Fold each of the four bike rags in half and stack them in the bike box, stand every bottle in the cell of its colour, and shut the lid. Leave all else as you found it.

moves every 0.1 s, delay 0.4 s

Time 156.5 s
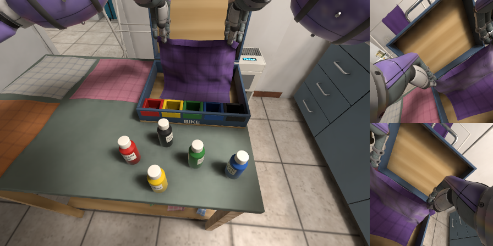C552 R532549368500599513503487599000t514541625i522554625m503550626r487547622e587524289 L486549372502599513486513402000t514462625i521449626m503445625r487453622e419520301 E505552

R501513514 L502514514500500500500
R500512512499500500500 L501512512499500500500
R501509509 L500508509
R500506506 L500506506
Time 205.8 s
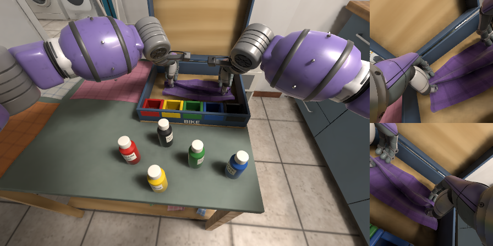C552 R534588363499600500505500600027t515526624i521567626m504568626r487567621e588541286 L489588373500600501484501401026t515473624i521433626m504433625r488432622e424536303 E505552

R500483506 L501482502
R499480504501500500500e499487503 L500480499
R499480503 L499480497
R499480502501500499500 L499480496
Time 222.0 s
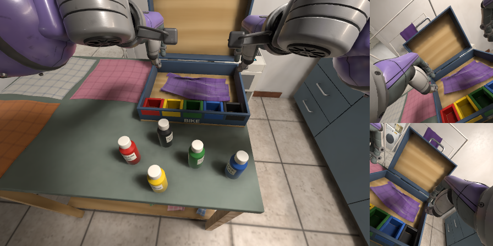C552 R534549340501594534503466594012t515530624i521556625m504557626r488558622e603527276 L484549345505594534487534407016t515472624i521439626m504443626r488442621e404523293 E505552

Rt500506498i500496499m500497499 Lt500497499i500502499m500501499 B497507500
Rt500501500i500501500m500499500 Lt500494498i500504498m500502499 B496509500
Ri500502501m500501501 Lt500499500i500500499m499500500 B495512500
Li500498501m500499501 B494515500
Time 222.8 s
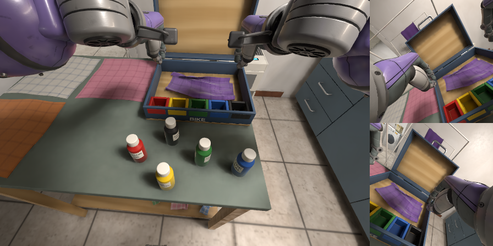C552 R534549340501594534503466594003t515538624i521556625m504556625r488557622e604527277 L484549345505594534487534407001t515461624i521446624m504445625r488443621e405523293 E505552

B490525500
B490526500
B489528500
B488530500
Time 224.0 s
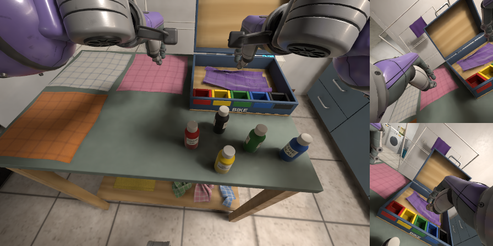C552 R534550340501594534503466594003t515538624i521556626m504556625r488557622e605527277 L484549345505594533487534407004t515463624i521444626m504444626r488443621e406522293 E505552

L500500500 B484540500
B484541501
B484541501
B484541500
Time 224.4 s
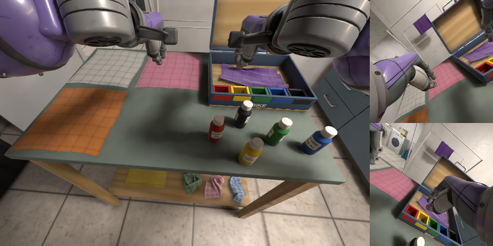C552 R534549340501594534503466594003t515538624i521556626m504556625r488557622e605527277 L484549345505594534487534407004t515463624i521444626m504444626r488443621e406523293 E505552

B484541500
B484541500
B484541500
B485540500
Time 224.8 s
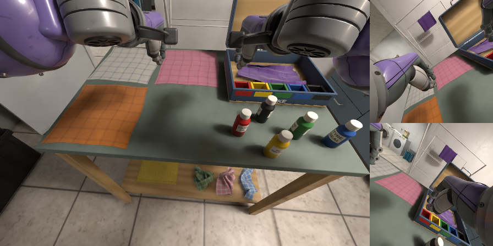C552 R534549340501594534503466594003t515538624i521556626m504556625r488557622e605527277 L484549345505594534487534407004t515463624i521444626m504444626r488443621e406523294 E505552

B485539500
B485538500
B485537500
B486537500
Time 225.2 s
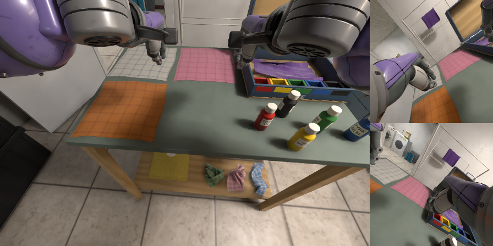C552 R534549340501594534503466594003t515538624i521556626m504556625r488557622e606527277 L484549345505594534487534407004t515463624i521444626m504444626r488443621e407523294 E505552

B486536500
B486535500
B487534500
B488532500
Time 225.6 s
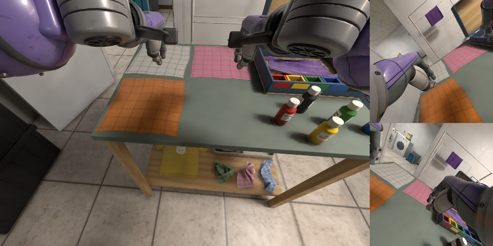C552 R534549340501594534503466594003t515538624i521556626m504556625r488557622e605527277 L484549345505594534487534407004t515463624i521444626m504444626r488443621e406523294 E505552

B488530500
B489528500
B490527500
B490525500
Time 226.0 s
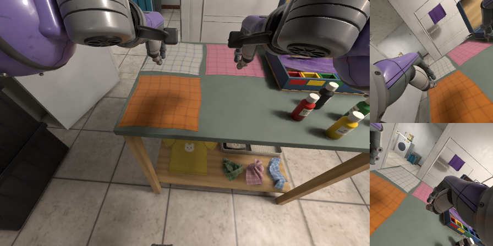C552 R534549340501594534503466594003t515538624i521556626m504556625r488557622e605527277 L484549345505594534487534407004t515463624i521444626m504444626r488443621e406523294 E505552

B491523500
B492521500
B493518500
B493516500
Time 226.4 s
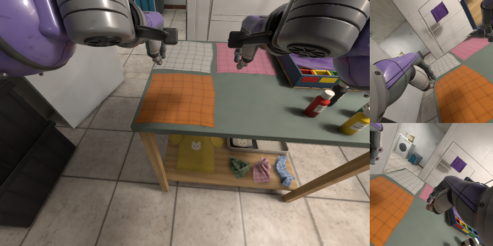C552 R534549340501594534503466594003t515538624i521556626m504556625r488557622e605527277 L484549345505594534487534407004t515463624i521444626m504444626r488443621e406523293 E505552

B494515500
B495512500
B496510500
B497507500
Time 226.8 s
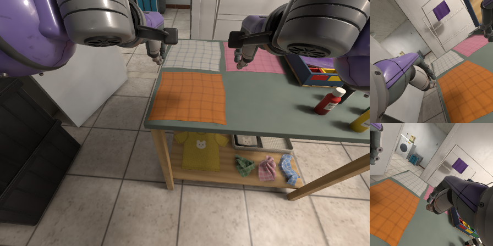C552 R534549340501594534503466594003t515538624i521556626m504556625r488557622e604527277 L484549345505594534487534407004t515463624i521444626m504444626r488443621e405523293 E505552

B498505500
hold
hold
hold
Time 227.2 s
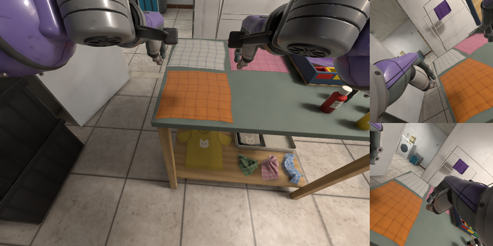C552 R534549340501594534503466594003t515538624i521556626m504556625r488557622e604527276 L484549345505594534487534407004t515463624i521444626m504444626r488443621e405523293 E505552

Lt499507500i500499500m500499500r500499500
Lt499511501
Lt498514502
Lt497518502
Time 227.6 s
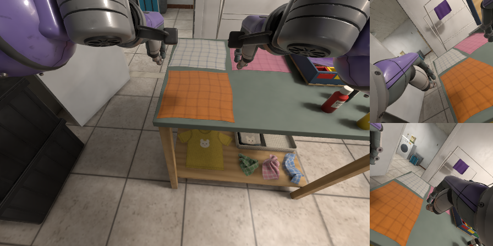C552 R534549340501594534503466594003t515538624i521556626m504556625r488557622e603527276 L484549345505594534487534407004t515463624i521444626m504444626r488443621e404523293 E505552

Lt497518501
Lt497518500
Lt497517499
Lt498514498
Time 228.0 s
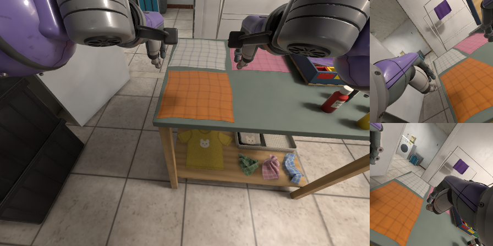C552 R534549340501594534503466594003t515538624i521556626m504556625r488557622e603527276 L484549345505594534487534407016t513475626i521443626m504443626r488442621e404523293 E505552

Lt498513497
Lt498512497
hold
hold
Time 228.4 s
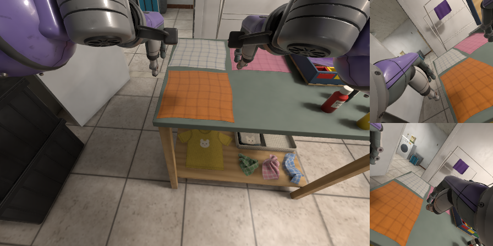C552 R534549340501594534503466594003t515538624i521556626m504556625r488557622e603527276 L484549345505594534487534407039t510497626i521443626m504443626r488442621e404523293 E505552

Rt499492500i500501500m500501500
Rt499489501
Rt498486502
Rt497481502
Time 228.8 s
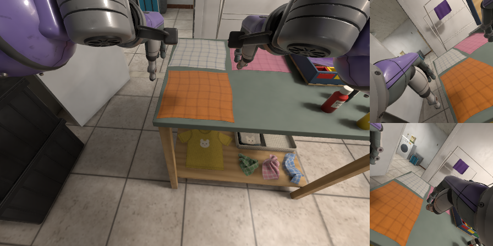C552 R534549340501594534503466594003t515538624i521556626m504556625r488557622e603527276 L484549345505594534487534407052t508510623i521443626m504443626r488442621e404523293 E505552

Rt496482501
Rt497482500
Rt497484499
Rt498487499
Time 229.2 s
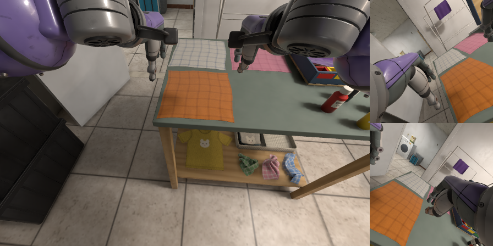C552 R534549340501594534503466594016t514525626i521557626m504557625r488557622e603527276 L484549345505594534487534407053t507511623i521443626m504443626r488442621e404523293 E505552

Rt498488498
Rt498488497
hold
hold
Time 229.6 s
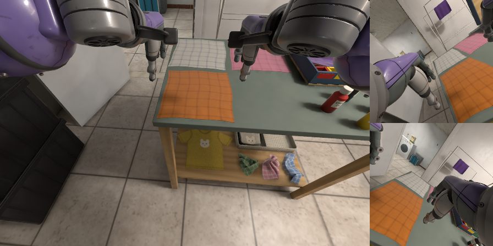C552 R534549340501594534503466594039t510503626i521557626m504557625r488557622e603527276 L484549345505594534487534407053t508511623i521443626m504443626r488442621e404523293 E505552

R500507498501500500500 L500507498501500500500
R500515496503500500500 L500515496503500500500
R500523495505500500500 L499523494505500499500
R500528494507500500500 L499528493507500499500
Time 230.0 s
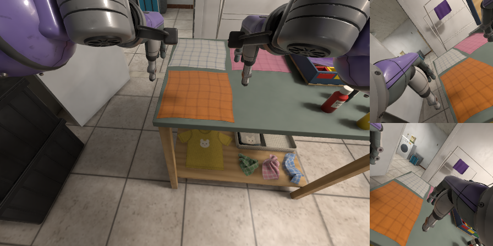C552 R534549340501594534503466594052t508490623i521557626m504557625r488557622e603527276 L484549345505594534487534407053t508511623i521443626m504443626r488442621e404523293 E505552

R499533492507500499500 L499533492507500499500
R500536491508500499500e503522492 L500536491508500499500e497523495
R500536491508500500500e503522491 L500536491508500499500e498523494
R500535491507500500500e501523490 L499535491508500499500e498524494
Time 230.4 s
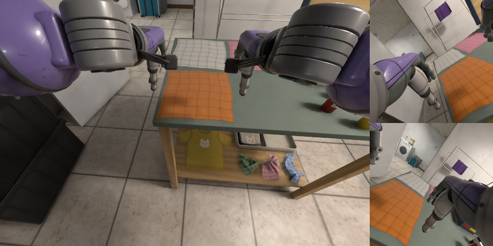C552 R534557339501592539503461592053t507489623i521557626m504557625r488557622e604531275 L484557343505592539487539409053t507511623i521443626m504443626r488442621e403527292 E505552

R499533492507500500500e500522491 L499532492507500499500e499523494
R500530493506500500500 L499530493506500499500e500521494
R500521495505500500500 L500522495505500499500
R500514497503500500500 L500514496
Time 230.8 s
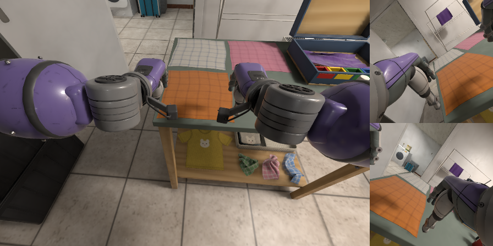C552 R534571336502587549503451587053t507489623i521557626m504557625r488557622e606541271 L484571340507587549488549414053t507511623i521443626m504443626r488442621e402537290 E505552

R500508498 L500507498501500500500
hold
hold
hold
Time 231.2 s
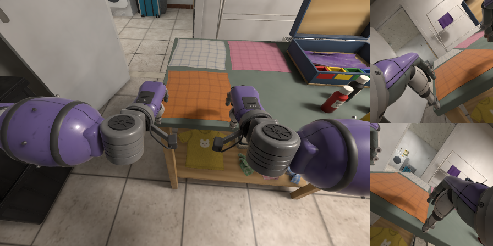C552 R533582333502582557503443582053t507489623i521557626m504557625r488557622e606549268 L484583337508582556489557418053t507511623i521443626m504443626r488442621e402546287 E505552

R500508501 L500509500
R500517500 L500518500
R500522500 L500522500
R500521500 L500520500e503508499
R500514500501500500500 L500514500e502504500
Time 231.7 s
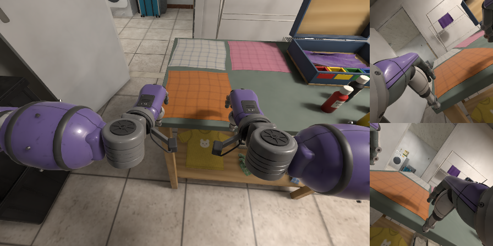C552 R533584333502582557503443582053t507489623i521557626m504557625r488557622e606551267 L484584337508582557489557419053t507511623i521443626m504443626r488442621e402547287 E505552

R500506500 L500506500
R500503500 L500503500
L500503500
R500501500
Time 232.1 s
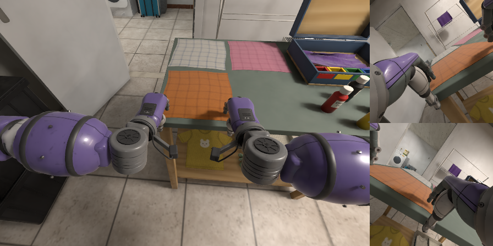C552 R534592333502582557503443582053t507489623i521557626m504557625r488557622e605555266 L484592337508582556489557419053t507511623i521443626m504443626r488442621e403551286 E505552

R500501500
hold
hold
hold
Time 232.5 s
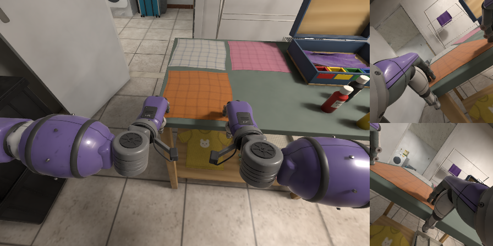C552 R533594333502582558503442582053t507489623i521557626m504557625r488557622e604556265 L484594337508582557489557419053t507511623i521443626m504443626r488442621e403552286 E505552

R500501499 L500501499
R500501496 L499501497
R499501494 L499500494
R499500494e500499501 L499500494m500501499
R499500494e500498501 L500500494
R500500494 L500500494
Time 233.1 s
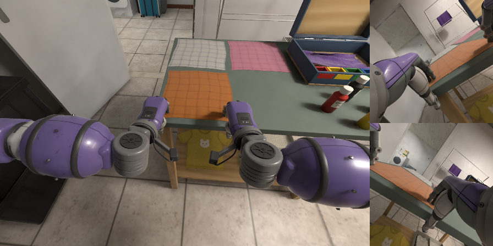C552 R533594333502582558503442582053t507489623i521557626m504557625r488557622e604556265 L484594337508582557489557419053t507511623i521443626m504443626r488442621e403552286 E505552

R500501494 L500500494
R500501496
hold
hold
